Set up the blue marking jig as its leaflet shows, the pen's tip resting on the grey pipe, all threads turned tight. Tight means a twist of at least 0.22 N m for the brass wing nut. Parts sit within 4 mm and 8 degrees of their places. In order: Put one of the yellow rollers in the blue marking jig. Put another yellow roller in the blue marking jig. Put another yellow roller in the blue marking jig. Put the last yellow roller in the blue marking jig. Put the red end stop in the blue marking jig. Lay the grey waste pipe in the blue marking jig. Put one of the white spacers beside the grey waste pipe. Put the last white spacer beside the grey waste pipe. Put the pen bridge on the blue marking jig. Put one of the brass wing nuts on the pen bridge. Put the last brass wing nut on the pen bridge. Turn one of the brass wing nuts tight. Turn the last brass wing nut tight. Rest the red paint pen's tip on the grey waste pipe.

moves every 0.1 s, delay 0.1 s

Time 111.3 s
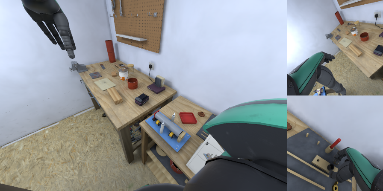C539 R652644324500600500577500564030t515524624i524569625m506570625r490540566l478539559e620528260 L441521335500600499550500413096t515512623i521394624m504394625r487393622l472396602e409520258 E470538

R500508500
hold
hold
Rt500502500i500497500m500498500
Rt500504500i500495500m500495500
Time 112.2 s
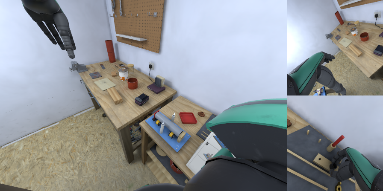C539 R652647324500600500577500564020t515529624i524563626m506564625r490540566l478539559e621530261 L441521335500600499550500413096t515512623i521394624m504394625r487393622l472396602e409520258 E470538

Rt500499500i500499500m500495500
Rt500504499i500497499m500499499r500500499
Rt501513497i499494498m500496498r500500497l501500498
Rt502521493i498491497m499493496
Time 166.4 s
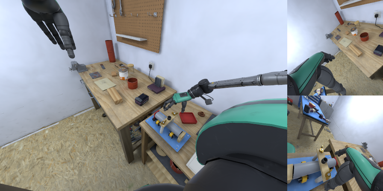C539 R549613353482598500402482504096t515488623i523604625m506606625r490540566l478539560e609522294 L441521335500600499550500413096t515512623i521394624m504394625r487393622l472396602e409520258 E470538

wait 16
R502499500t500502501i500499500
R510496499500505500500t500511502i500494501m500494500
R521492497499510499500t500516501i500489500m500488500
R531492496499515499500m500488500
R537495495499517499500t500509499i501496498m500488500
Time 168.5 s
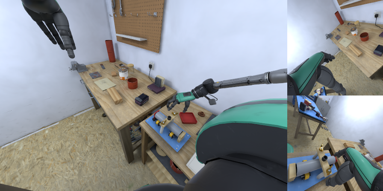C539 R555611353483599500402483513079t515501625i523593627m506597625r490540566l478539560e609517292 L441521335500600499550500413096t515512623i521394624m504394625r487393622l472396602e409520258 E470538

R540498495498519499500t500510500i501494499m500488500
R541500496498519499500t500514500i500489500m500488500
R541501496498519498500t500514500i500488500m500488500
R541501496498518498500t500511500i500488500m500488500
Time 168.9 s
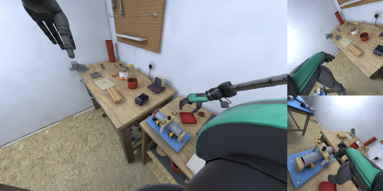C539 R573611351485599503411486543049t515517624i524582625m506581625r490540566l478539560e610509283 L441521335500600499550500413096t515512623i521394624m504394625r487393622l472396602e409520258 E470538

R540501496498519498500t500509500i500488500m500488500
R540501496498519498500t500508500i500488500m500488500
R540501495499519498500t501502499i500498499m500498499
R541501495499519499500t502515496i499492498m500492497r500501498l501501498
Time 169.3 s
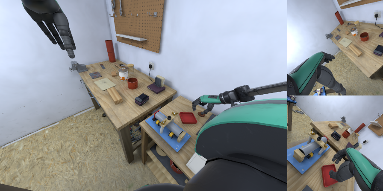C539 R591611349489599504426489566027t515526624i524569625m506568625r490540566l478539560e611506277 L441521335500600499550500413096t515512623i521394624m504394625r487393622l472396602e409520258 E470538

R540501496498519499500t500502500i500496500m500498500r500501500l501500500
R540501496498519498500t500507499i499496500m500495499r500500499l500500499
R541502496498519498500t502518494i499490498m499490497r500500498l500500498
R540501496499518498500t500499500i500499500m500499500r500500501l500500501
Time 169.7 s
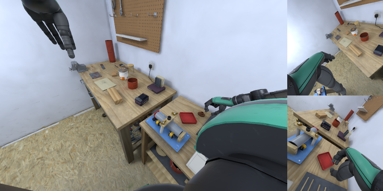C539 R606612348491600504444492582016t516533623i523565625m506563624r490540565l479539559e611505274 L441521335500600499550500413096t515512623i521394624m504394625r487393622l472396602e409520258 E470538

R540501496499518498500t501508498i500495499m500496499r500500499l501500500
R540501496498519498500t498486504i501506502m501507503r500500502l500500502
R540501496498519499500t499490503l500500501
R540501496498519499500m500505502
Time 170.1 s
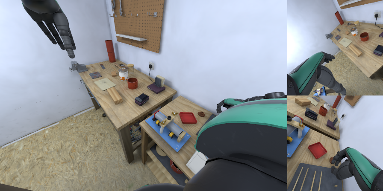C539 R625613346494600503471495596016t515533623i524564625m507564625r490540566l478539559e612505272 L441521335500600499550500413096t515512623i521394624m504394625r487393622l472396602e409520258 E470538

R540502496498519498500
R540502496499519498500
R540503496499519498500
R540505497498519498500
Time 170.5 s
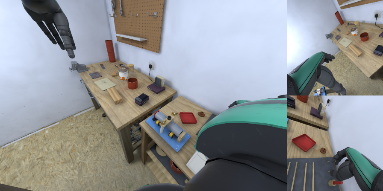C539 R640613345497600502495497600022t515529624i524565625m506565625r490540566l478539560e612505272 L441521335500600499550500413096t515512623i521394624m504394625r487393622l472396602e409520258 E470538

R540507496498519498500
R538510497499518498500
R530516498499514498500
R518521499499509499500
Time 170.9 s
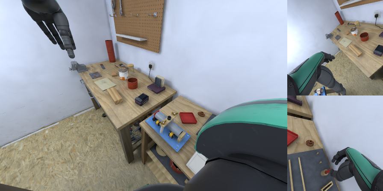C539 R656617344499600500521500598022t515529624i524565626m506565625r490540566l478539560e613509276 L441521335500600499550500413096t515512623i521394624m504394625r487393622l472396602e409520258 E470538

R508515499
hold
hold
hold
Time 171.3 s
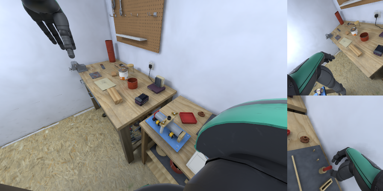C539 R659622343499600500526501597022t515529624i524565626m506565625r490540566l478539560e614514278 L441521335500600499550500413096t515512623i521394624m504394625r487393622l472396602e409520258 E470538

hold
hold
R500500501
hold
hold
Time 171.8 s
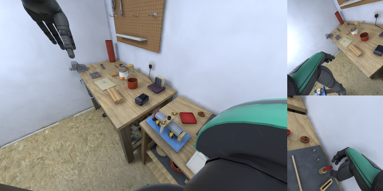C539 R659622343500600500526500597022t515529624i524565626m506565625r490540566l478539560e614514278 L441521335500600499550500413096t515512623i521394624m504394625r487393622l472396602e409520258 E470538

hold
R499507500
R500515500
R500518500
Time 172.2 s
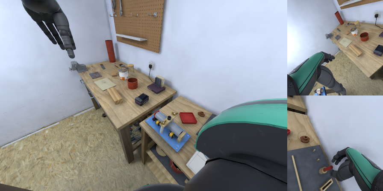C539 R659625344499600500526501597022t515529624i524565626m506565625r490540566l478539560e615516279 L441521335500600499550500413096t515512623i521394624m504394625r487393622l472396602e409520259 E470538

R501514500
R500508499
R500503499
hold
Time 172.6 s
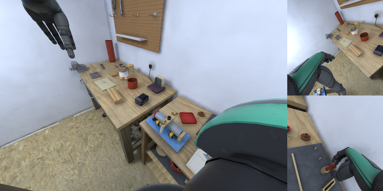C539 R659629343500600500526501597022t515529624i524565626m506565625r490540566l478539560e615520279 L441521335500600499550500413096t515512623i521394624m504394625r487393622l472396602e409520258 E470538

Rt500504500i500497500m500497500
Rt500506500i500495500m500495500
Ri500494500m500495500
Rt500505500i500494500m500495500
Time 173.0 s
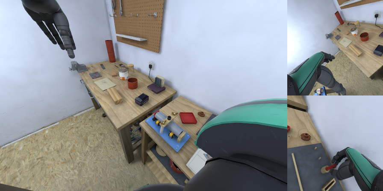C539 R659629343500600500526500597012t515533624i524561626m506561625r490540566l478539560e616520279 L441521335500600499550500413096t515512623i521394624m504394625r487393622l472396602e409520258 E470538

Rt500504500i500494500m500495500
Rt500505500i500494500m500495500
Rt500499500i500494500m500500499
Rt500506498i499497499m500497498
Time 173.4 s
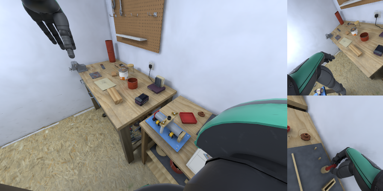C539 R659629343500600500526500597007t515534625i524555626m506558626r490540566l478539560e616520279 L441521335500600499550500413096t515512623i521394624m504394625r487393622l472396602e409520258 E470538

Rt501513495i499496497m500494497r500500498l501500498
Rt502518494i498495497m500492497r500500497
Rt502514496i499495498m499494498l501500497
Rm499493497r500500497
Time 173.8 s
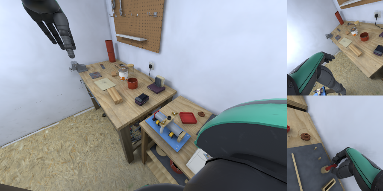C539 R659629343500600500526500597005t515537624i524556626m507558625r490540564l479539558e616520279 L441521335500600499550500413096t515512623i521394624m504394625r487393622l472396602e409520258 E470538

Ri498493498r500500497l501500497
Rr500500497
Rt501513495i498493497r500500497l500500498
R500497500r500501497l500500498
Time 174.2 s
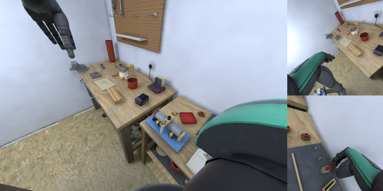C539 R659629343500600500526500597005t515537624i524555626m506558625r490540560l479539555e616520279 L441521335500600499550500413096t515512623i521394624m504394625r487393622l472396602e409520258 E470538

R500487500l500500498
R500476500r500501498l500501498
R499469499
R495467500500499500500
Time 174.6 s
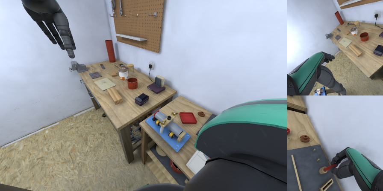C539 R659621343500600500526500597005t515537624i524555625m506558625r490541558l479540552e614513278 L441521335499600499550500413096t515512623i521394624m504394625r487393622l472396602e409520258 E470538

R481468501500494500500r500501499l500501499e492473489
R465472501500488500500e492473485
R454478501500484500500t501515495m500492496l500501499
R448483500500482501500t501516494i498492497m500491496r499501499
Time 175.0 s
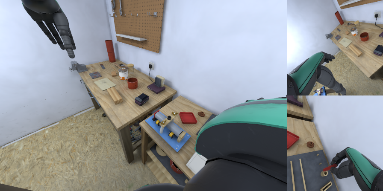C539 R647609344501600500512500599004t515537624i524555625m506558625r490542557l478541551e610502273 L441521335499600499550500413096t515512623i521394624m504394625r487393622l472396602e409520258 E470538

R445487501500481501500
R445489501500481501500r500501499
R445491501500481501500
R444492501500481501500
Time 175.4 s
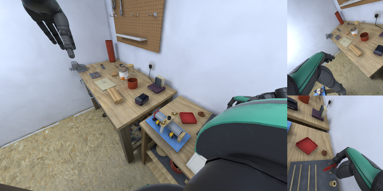C539 R624605344500600500485500599004t515537624i524555625m506558625r490543556l478541551e607495269 L441521335499600499550500413096t515512623i521394624m504394625r487393622l472396602e409520258 E470538

R444491502500480501500
R444491502500480501500
R445491501500481501500
R445491501500481500500
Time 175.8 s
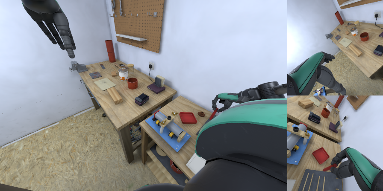C539 R601601345500600500459499591004t515537624i524555625m506558625r490543556l478541551e603490269 L441521335499600499550500413096t515512623i521394624m504394625r487393622l472396602e409520258 E470538

R445491501500481500500
R445491501500481501500
R445491502500481501500
R445491502500481501500
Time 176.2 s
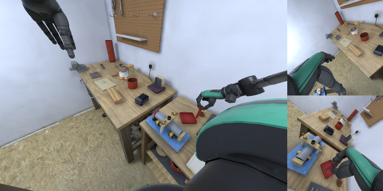C539 R578597345500600501435499576004t515537624i524555625m506558625r490543556l478541551e599486273 L441521335499600499550500413096t515512623i521394624m504394625r487393622l472396602e409520258 E470538

R445491501500482501500
R445491501500482501500
R445492501500481501500
R447494501500482501500
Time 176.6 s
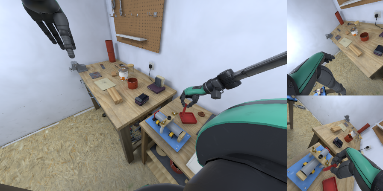C539 R555594346499600500417499556004t515537624i524555625m506558625r490543556l478541551e593484280 L441521335499600499550500413096t515512623i521394624m504394625r487393622l472396602e409520258 E470538

R458499501500486501500
R472505501501491501500
R486505501501495501500
hold
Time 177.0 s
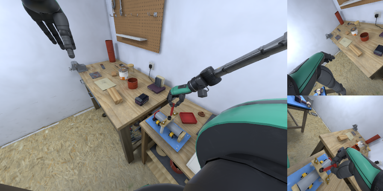C539 R542595346499600500410499543004t515537624i524555625m506558625r490543556l478541551e591485287 L441521335500600499550500413096t515512623i521394624m504394625r487393622l472396602e409520258 E470538

hold
hold
hold
hold
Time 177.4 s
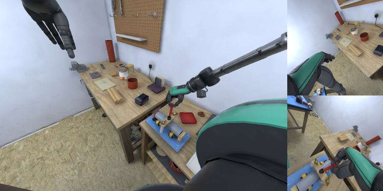C539 R542595346498600501409498542004t515537624i524555625m506558625r490543556l478541551e591486287 L441521335500600499550500413096t515512623i521394624m504394625r487393622l472396602e409520258 E470538

R500502500
R501505499501500501500
R501507499
R501508500
R500508500
